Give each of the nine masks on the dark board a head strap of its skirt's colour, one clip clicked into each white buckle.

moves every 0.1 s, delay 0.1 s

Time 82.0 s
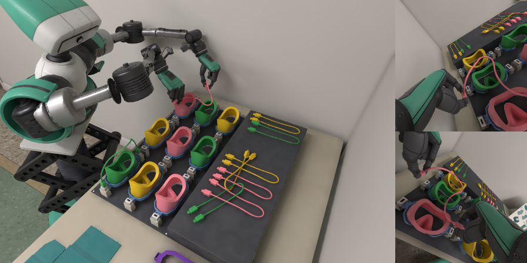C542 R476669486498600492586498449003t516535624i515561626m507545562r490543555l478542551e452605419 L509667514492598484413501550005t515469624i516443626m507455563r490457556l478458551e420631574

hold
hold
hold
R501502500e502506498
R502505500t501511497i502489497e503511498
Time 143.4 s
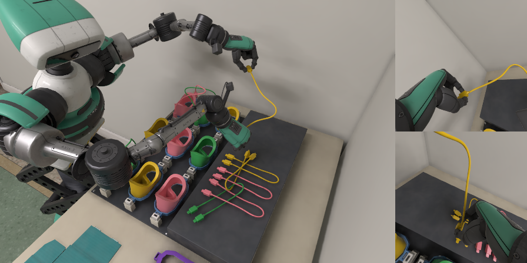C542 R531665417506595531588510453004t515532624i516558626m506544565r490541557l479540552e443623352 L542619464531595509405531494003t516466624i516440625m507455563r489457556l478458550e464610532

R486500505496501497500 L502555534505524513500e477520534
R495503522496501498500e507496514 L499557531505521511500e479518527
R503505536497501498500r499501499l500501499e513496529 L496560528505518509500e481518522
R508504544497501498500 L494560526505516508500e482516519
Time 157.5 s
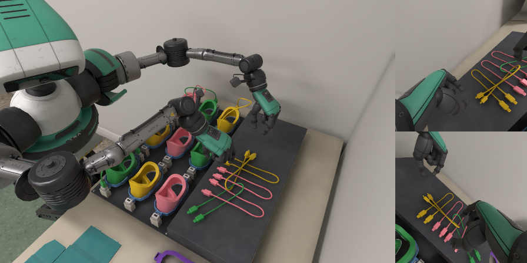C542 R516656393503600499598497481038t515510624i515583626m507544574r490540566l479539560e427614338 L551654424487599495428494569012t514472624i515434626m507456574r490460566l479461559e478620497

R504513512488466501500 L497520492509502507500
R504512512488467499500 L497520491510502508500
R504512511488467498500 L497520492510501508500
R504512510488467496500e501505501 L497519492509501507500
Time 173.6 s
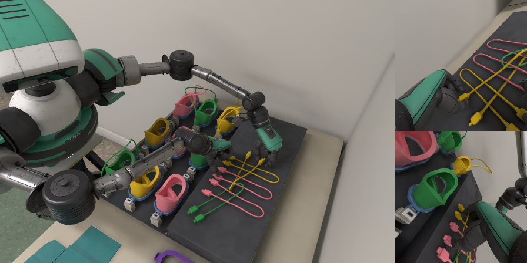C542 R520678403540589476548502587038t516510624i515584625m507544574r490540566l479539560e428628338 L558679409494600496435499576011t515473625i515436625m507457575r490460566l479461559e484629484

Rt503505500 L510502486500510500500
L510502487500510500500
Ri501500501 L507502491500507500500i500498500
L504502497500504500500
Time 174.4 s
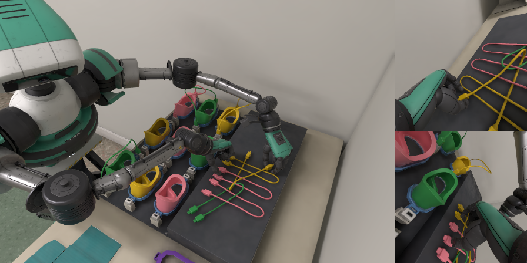C542 R520678403540588476548501588035t515513624i515583626m507544574r490540566l479539560e428628338 L562679404493600496448500585012t515473625i515435625m507457574r490460566l479461559e486630475

Rt503500500
L501500499500502500500
L502498499499507499500
Rt504499501 L502496498499509499500
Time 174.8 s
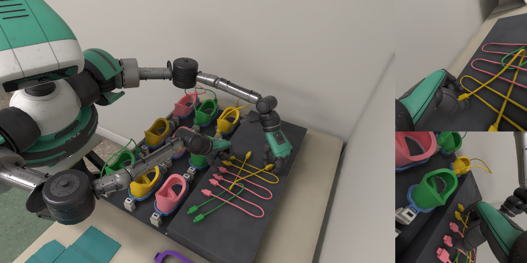C542 R521678403540589476548502588036t514513624i515584625m507544574r490540566l479539560e428628338 L562679404494600496451500587013t515473625i515433626m507457574r490460566l479461559e487630475

L503495496499507500500i500501500
L503496494
Rt504498500 L504497492500501500500
L505498492
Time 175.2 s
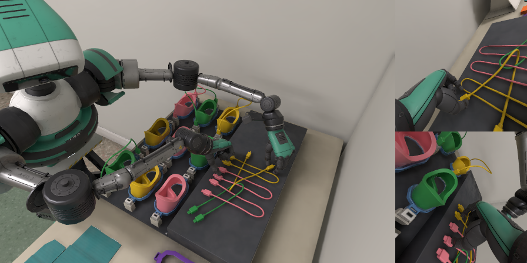C542 R520678403540589476548502588036t514512624i515584625m507544574r490540566l479539560e428628338 L563677402494600496457501590013t515473625i515433626m507457574r490460566l479461559e487630471

L505500492
Rt504498500 L505501493
Rt503497501 L504502493
L505502494
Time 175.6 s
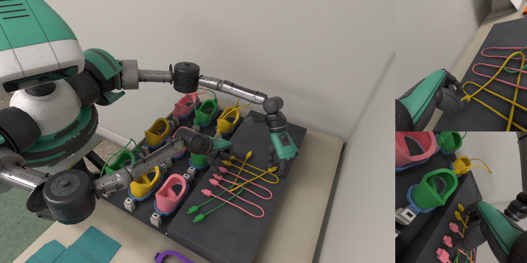C542 R521678403540588476548502588037t514512624i515584625m507544574r490540566l479539560e428628338 L564677399494600496457501590013t515473625i515433626m507457574r490460566l479461559e488630466

L505503494i500501499
Ri501500501 L505503495
Rt504497500 Lt500499499
Rt504496500 L502501499t501498499
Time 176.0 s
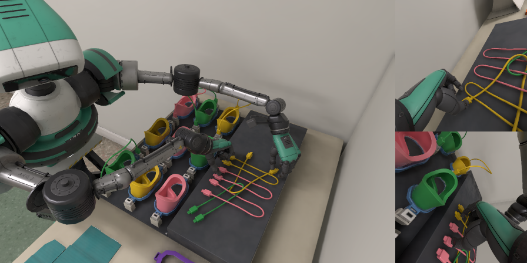C542 R521678403540588476548502588037t514512625i515584626m507544574r490540566l479539560e428628338 L566677397494600496457501590013t515474625i515435625m507457574r490460566l479461559e488630463

Ri500499500 L502497499t500497499
Rt503496500 L500494502
Rt503496500 L498493506t500499500
L496495510
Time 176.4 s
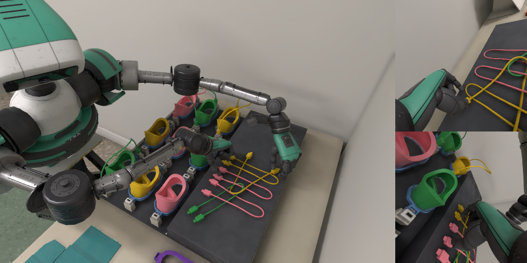C542 R521678403540589477548501588037t514511624i515583626m507544574r490540566l479539560e428628338 L565675398494600496457501590011t515471624i515435625m507457574r490460566l479461559e488629464

L496496511
Rt503496500 L496498508t500501500
hold
hold
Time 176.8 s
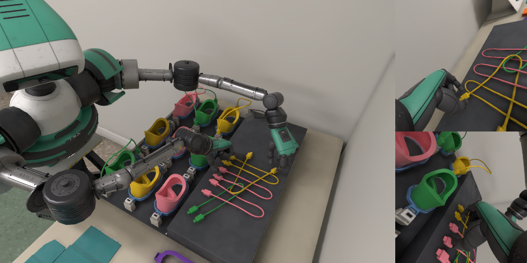C542 R521678403540588477548501588038t514510624i515583626m507544574r490540566l479539560e428628338 L564674402494600496457501590011t515472624i515435625m507457574r490460566l479461559e488629470

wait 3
Rt504500501i501500500
hold
Rt504502501
hold
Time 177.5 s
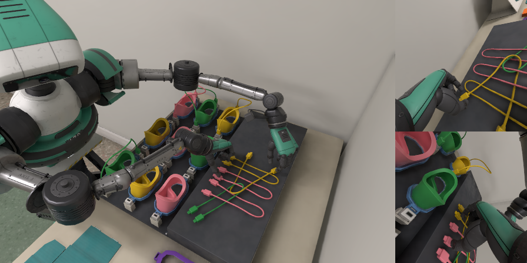C542 R521678403540588476548501588042t514507625i515584625m507544574r490540566l479539560e427628338 L564674401494600496457501590012t515472624i515435625m507457574r490460566l479461559e488629469

Rt504503501
Rt504504501i501499500
Rt504504500 L502503500498499499500
Rt505505500 L503505500496497498500
L505509501494495497500
Rt505505500 L505510501493494497500
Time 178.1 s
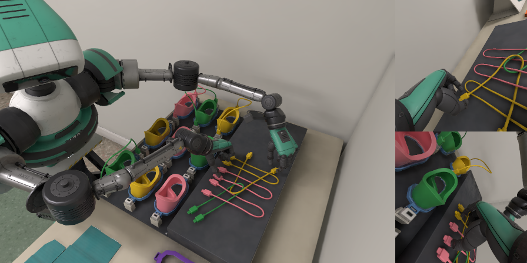C542 R521678403540588476548502588041t514508625i515584625m507544574r490540566l479539560e427628338 L565675401497600491454506588012t515472624i515435625m507457574r490460566l479461559e487631472

Rt505506500i501498500 L503511500495496498500
L502509500497498499500
Rt505507500 L501508499e500500501
L501506500
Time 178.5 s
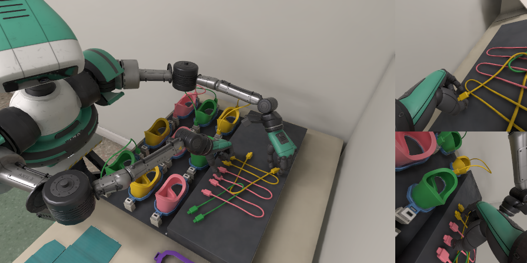C542 R521678402540588476548501588040t514509624i515584625m507544574r490540566l479539560e427628338 L565679401499599486450512586012t515472624i515435625m507457574r490460566l479461559e486633475

Ri500498500
Rt505506500
Rt505507500i500497500 Lt500500501
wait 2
Lt500496500i501504500
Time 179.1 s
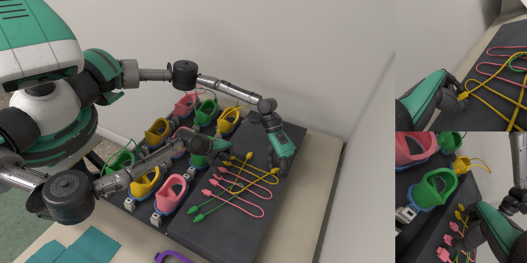C542 R521678402540588476548502588039t514510624i515583625m507544574r490540566l479539560e427628338 L565679401499599486450512586011t515472625i515435625m507457574r490460566l479461559e486632475

L501504500t500495500
Lt500494500
Lt500495500i500504501
Ri501500501 Lt500495500
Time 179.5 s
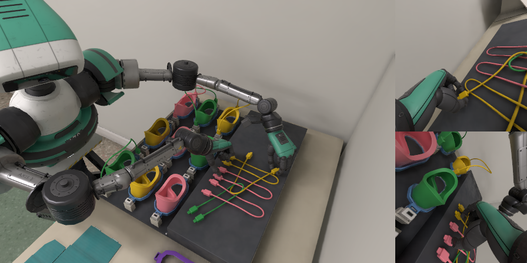C542 R521678403540588476548502588036t514512624i515582625m507544574r490540566l479539560e428628338 L565679401499599486450512586005t516468625i516438626m507457574r490460566l479461559e486632475

Rt505504500 Lt499498499i499501499
Lt500491497i501508497m500500499r500500499l500500499
Ri501501500 Lt501483493i503516493m500500497r500500497l501500497
Rt504503500 Lt502477491i504521491
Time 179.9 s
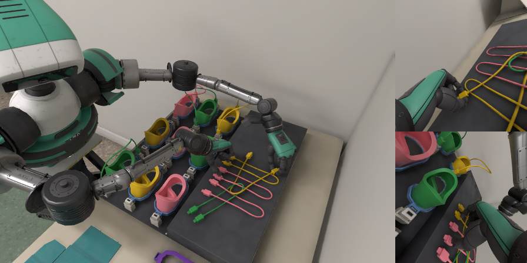C542 R521678402540588477548501588035t515513624i515582626m507544574r490540566l479539560e427628338 L565679401499599486450512586003t515466624i516440625m507457573r490460565l479461558e486632475

Rt504502500 Li504521491m500500497r500500497
Ri500502500 L501501500m500500497r500500497l501500498
Rt504501500 L501496500m500500497l501500498
L501489500m500500497r500500497l500500498
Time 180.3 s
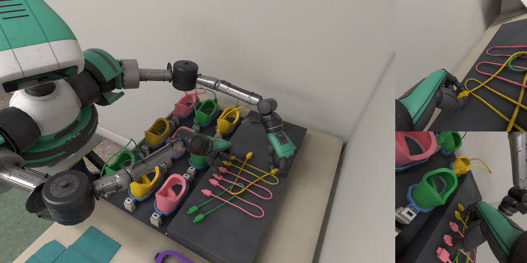C542 R521678402540588477548501588036t514512624i515583626m507544574r490540566l479539560e427628338 L565679401499599486450512586002t515465624i518440625m507456570r490460561l479461555e486632475

Rt504501500 L501480500t503479492m500500497r500500497l500500498
L501478500
Rt504501501i501502500 L501482500t504479492m500500497r500499497l500499498
Rt504500501 L501489500
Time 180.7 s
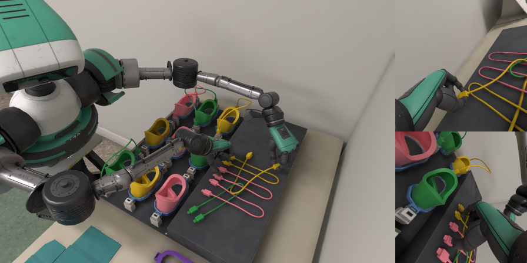C542 R521678403540588477548501588036t514512624i515583626m507544574r490540566l479539560e427628338 L565671401499599486450512586002t514465624i518440625m507456566r490460558l479461553e486630475

Lt505479492m500500497
Lm500499498r500499499l500499499
Rt504500500
hold
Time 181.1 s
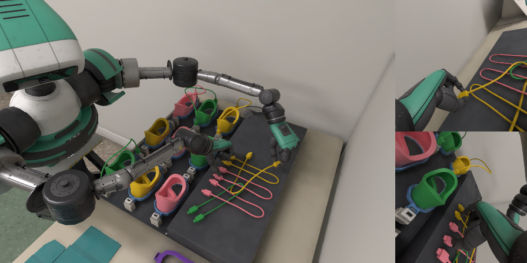C542 R521678403540588476548501588038t514511624i515585625m507544574r490540566l479539560e428628338 L565669401499599486450512586002t516465624i518440625m507456563r490459557l478459551e487629475

Ri501500500 L500500499m500499499r499499499l500499499
Rt504499501 L498496497500500499500
Ri500499500 L495491495499500497500
L489482490497500495500
Rt504499500 L483474486496500493500
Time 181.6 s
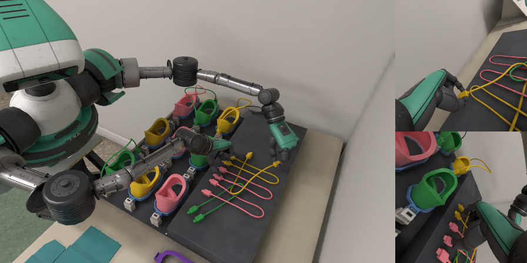C542 R521678403540588476548501588038t514511625i515584625m507544574r490540566l479539560e428628338 L564667400502599485451514586003t516465624i518440625m507455563r490458556l478458551e486628478

L479468483496500492500
L478466482495500491500e495488518
Rt504499500 L479466481495501491500
L479467481495501492500
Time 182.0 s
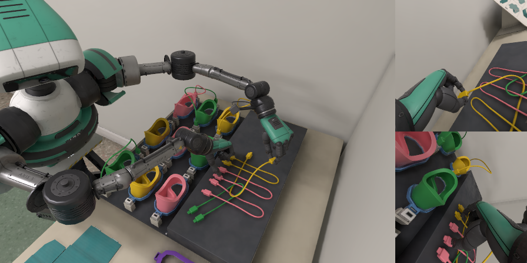C542 R521678403540588476548502588038t514511624i515584625m507544574r490540566l479539560e428628338 L556654393514597479453525585003t516465624i518440625m507455562r490458556l478458551e484624486

L479470479495501492500t505479492r500499500
L480472478495500492500
L480475476495499493500
L480476475495499493500
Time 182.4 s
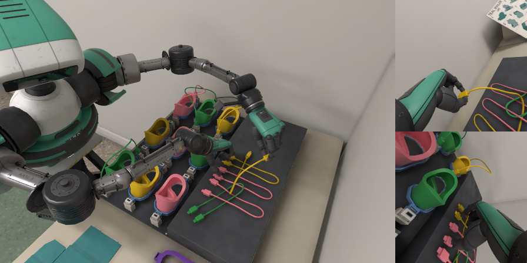C542 R521678403540588476548501588038t514511624i515584625m507544574r490540566l479539560e428628338 L548642385524593473457536583003t517465624i518440625m507455562r490457556l478458551e483622488

L480478474495500493500
Ri501499500 L480477474495500493500e502492494
L480477474495499494500
L480476474495499493500
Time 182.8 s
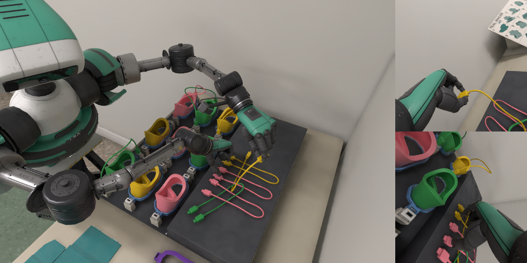C542 R521678403540588476548501588038t514511624i515584625m507544574r490540566l479539560e427628338 L540632374533588467460545580003t517465624i518440625m507455562r490457556l478458551e484619485

L482477475495500494500
L484476476496501494500
L488475479496501495500
L491473481497502496500
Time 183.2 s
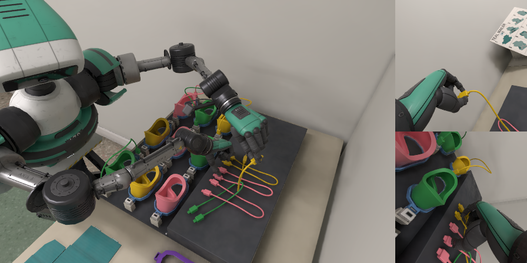C542 R521678403540588476548501588038t514511624i515584625m507544574r490540566l479539560e427628338 L533622365541583462464553577003t517465624i518440625m507455562r490457556l478458551e485617480

L493473482497502497500
L493473482498502497500
L493473482498502497500t505478492e502488485
L493473483498502497500e501486486
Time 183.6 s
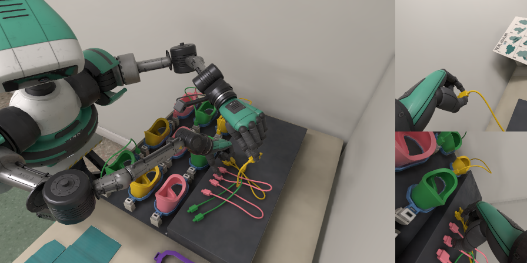C542 R521678403540588476548501588038t514511624i515584625m507544574r490540566l479539560e428628338 L530611357544579458469557576003t517465624i518440625m507455562r490457556l478458551e486614474

Ri500499501 L494473483497502497500
L494472483497502496500
L494474483498503497500
L494475484498502497500
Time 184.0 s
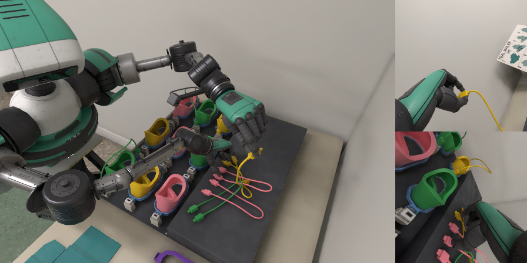C542 R521678403540588477548501588038t514511624i515583626m507544574r490540566l479539560e427628338 L527600350546576454474561575003t517465624i518440625m507455562r490457556l478458551e487609468

Ri501499500 L496480488498502498500
L497486491498501498500
L499493495
L500497498
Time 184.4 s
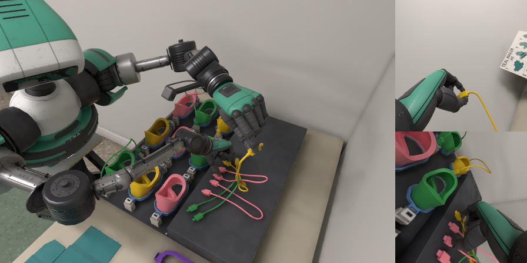C542 R521678403540588477548501588037t514511624i515583626m507544574r490540566l479539560e427628338 L525593346547574451478563574003t517465624i518440625m507455562r490457556l478458551e487607464

Ri501501500
Ri501501499
Rt504499501 Lt506478491
L499500498
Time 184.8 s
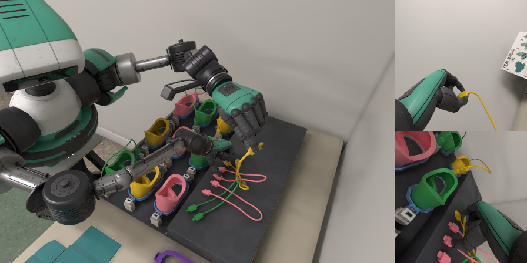C542 R521678403540588477548501588037t514511624i515583625m507544574r490540566l479539560e428628338 L525593346547573451478564574003t517465624i518440625m507455562r490457556l478458551e487607464

L496500495
L491499490
Rt504498500 L484498484
L479497480e498491486
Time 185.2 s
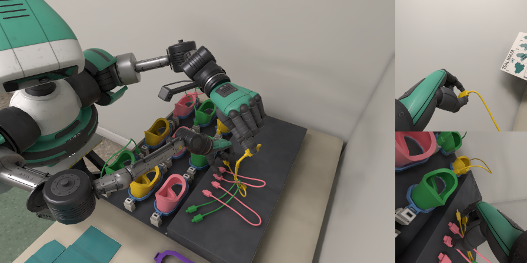C542 R521678403540588476548502588038t514511625i515583625m507544574r490540566l479539560e428628338 L522592343547573451478564574003t518465624i518440625m507455562r490457556l478458551e487607461

Ri500500501 L477497477500500501500e498492481
Re499501498 L477497477e497492481
L477498476
L477496477
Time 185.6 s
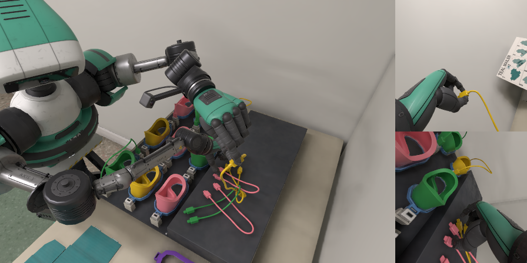C542 R521678403540588476548502588038t513511624i515584626m507544574r490540566l479539560e428628338 L513591335546574451477563574003t518465624i518440625m507455562r490457556l478458551e485603454

L476498477
L476497477
L476497477500501500500
L476497477
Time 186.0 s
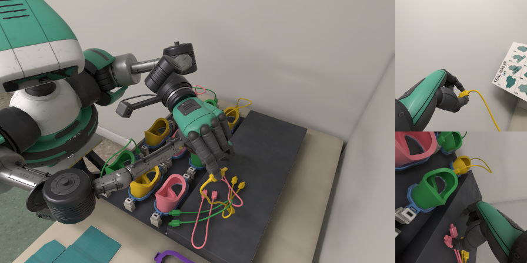C542 R521678403540588476548502588039t513510624i515584626m507544574r490540566l479539560e428628338 L503590325546574451477563574003t519465624i518440625m507455562r490457556l478458551e484601445

Rt505500501 L477497477t503479492e492492479
L477497477500500501500e490491479
L477498478e490493479
L480498481e491495482
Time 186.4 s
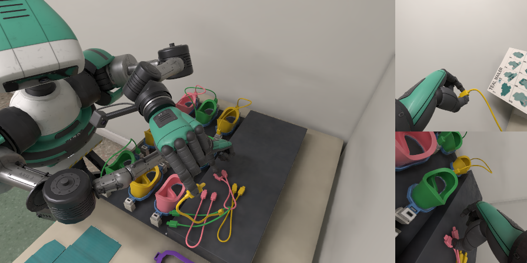C542 R521678403540588476548502588038t513510624i515584626m507544574r490540566l479539560e428628338 L494589316545575451477563574003t520465624i518440625m507455562r490457556l478458551e480598436

L486498486
L492499492
L497500496
Rt505500500 L500500499
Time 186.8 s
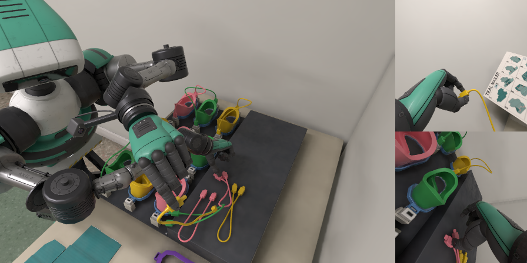C542 R521678403540588476548502588038t513510625i515584626m507544574r490540566l479539560e428627338 L488588311545575451477563574003t520465624i518440625m507455562r490457556l478458551e478597432

Lt502479492i502521491
hold
hold
Li498522490
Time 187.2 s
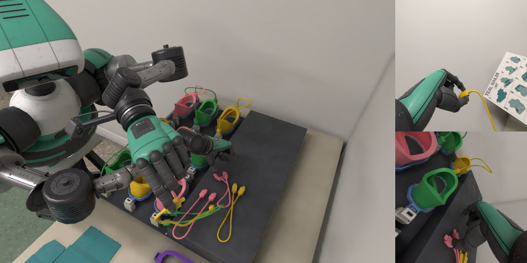C542 R521678403540588476548502588038t513510624i515584626m507544574r490540566l479539560e428628338 L488588311545574451477563574003t518465624i523441625m507455562r490457556l478458551e478597432

hold
hold
Lt506479492
hold
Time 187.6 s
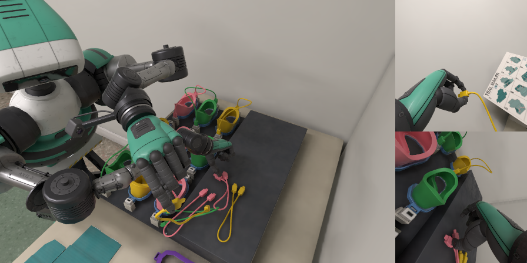C542 R521678403540588476548502588038t513510624i515584626m507544574r490540566l479539560e428628338 L488588311545574451477563574002t517465624i522441625m507455562r490457556l478458551e478597432

L503500500
L508501500
L516502500499500500500t507479492i498523489
L525504501498499499500
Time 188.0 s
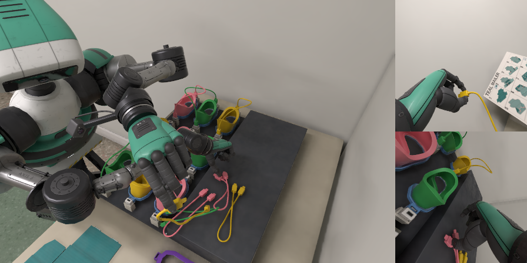C542 R521678403540588476548502588038t513510624i515584626m507544574r490540566l479539560e428628338 L490588311545574451477563574002t517465624i522441625m507455562r490457556l478458551e478598432

Rt506501500 L533505502498498499500
L537505502498498499500i501521491
L538505501498499499500t502478492i502519492e504507504
L539505501497499499500e503504505
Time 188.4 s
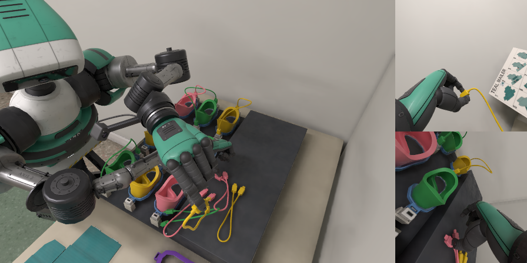C542 R521678403540588476548502588038t513510624i515584626m507544574r490540566l479539560e428628338 L502590312547573450477565572003t523466624i516442624m507455562r490457556l478458551e480601434

L539505502497499499500t498479492e503505504
L538504504497498499500e503506503
L537506507498498499500e504508504
Rt506501501 L536502510498498498500e504506507
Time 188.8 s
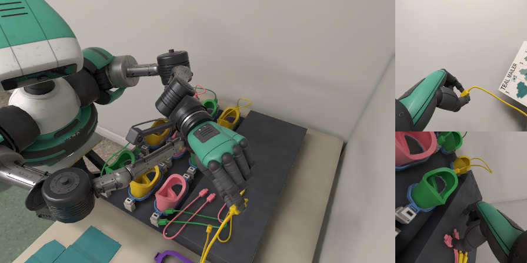C542 R521678403540588476548502588038t512510624i515584626m507544574r490540566l479539560e428628338 L517592313549570448476568569003t523465624i517441625m507455562r490457556l478458551e481603435

L535501514498499498500e505506509
L534502516498499499500t498479492i503520492
Rt505501501 L534503517498499499500
L534502517498498499500
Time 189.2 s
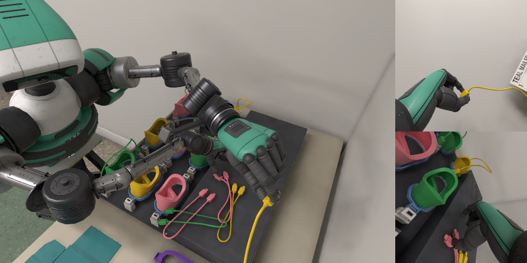C542 R521678403540588476548502588038t513510624i515584626m507544574r490540566l479539560e428627338 L531592319551568447476570567003t521465624i520440625m507455562r490457556l478458551e483606438

L534502517498499499500t499480492i499522490
L534502517498499499500
L534502517498499499500t505480492i496523489
L533502518499498499500t509480493i493523489
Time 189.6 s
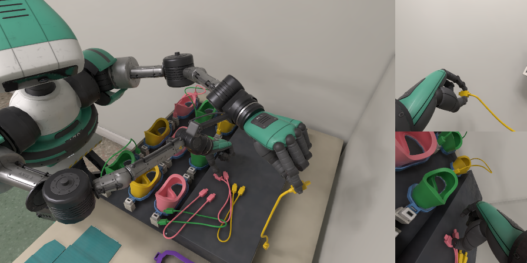C542 R521678403540588476548502588038t513510625i515584626m507544574r490540566l479539560e428627338 L544593325553565446477572565000t513463623i528443625m507455562r490457556l478458551e484608441

L532502521499498499500t512481493
L530502523499499499500t512479492i499521490
L528502525498499499500t506477491i502518492e504501512
Rt506501500 L528502526t500476491i503517493
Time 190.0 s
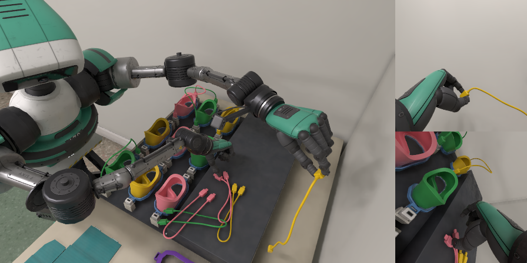C542 R521678403540588476548502588038t513511625i515584626m507544574r490540566l479539560e428627338 L556593334555564446476574563003t524467625i516443624m507455562r490457556l478458551e486609445

L527502526499499499500t496477491
L526502524
L523503521499500499500t495479492i503519492
L518502516
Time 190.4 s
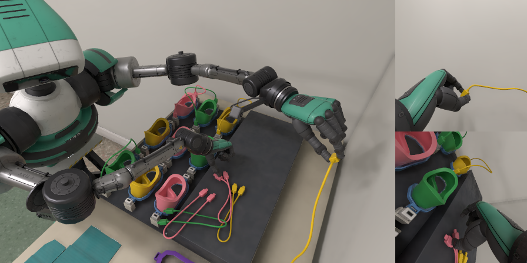C542 R521678403540588476548502588038t513510624i515584626m507544574r490540566l479539560e428628338 L567594344557562446477575562002t523465624i516441625m507455562r490457556l478458551e486611448

L512501510499499500500
L506501505
L502500501
Lt498480492i504521491
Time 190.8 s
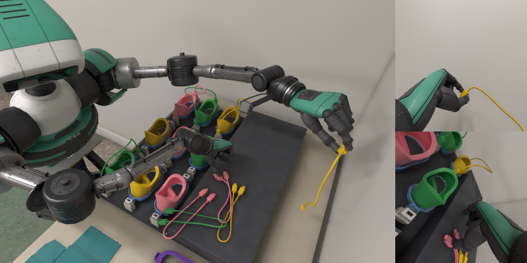C542 R521678402540588476548502588038t513510624i515584626m507544574r490540566l479539560e428628338 L571594348557562446476576561002t520465624i516440625m507455562r490457556l478458551e487612449

hold
hold
hold
hold
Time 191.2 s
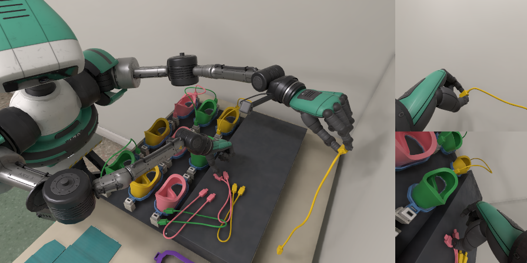C542 R521678402540588476548502588038t513510624i515584626m507544574r490540566l479539560e428628338 L571594348557562446476576561003t518465624i516441625m507455562r490457556l478458551e487612448

L500500499
hold
hold
Lt499479492
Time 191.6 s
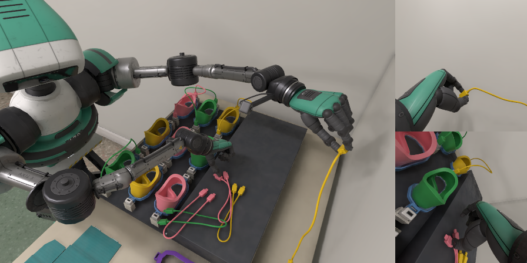C542 R521678402540588476548502588038t513510624i515584626m507544574r490540566l479539560e428628338 L570594348557562446476576561003t518465624i516441625m507455562r490457556l478458551e487611448

hold
hold
hold
hold
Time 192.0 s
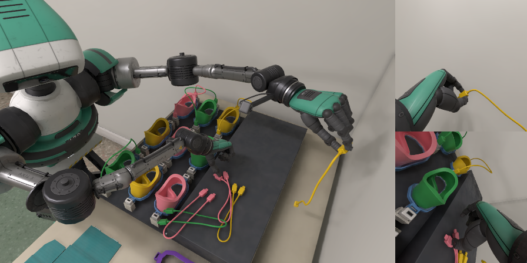C542 R521678402540588476548502588038t513510624i515584626m507544574r490540566l479539560e428628338 L570594348557562446476576561003t516465624i516441625m507455562r490457556l478458551e487611448

hold
hold
hold
hold
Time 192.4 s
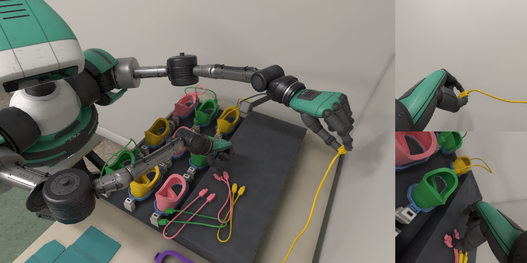C542 R521678402540588476548502588038t513510624i515584626m507544574r490540566l479539560e428628338 L570594348557562446476576561003t516465624i516441625m507455562r490457556l478458551e487611448

hold
Rt506502500
hold
hold
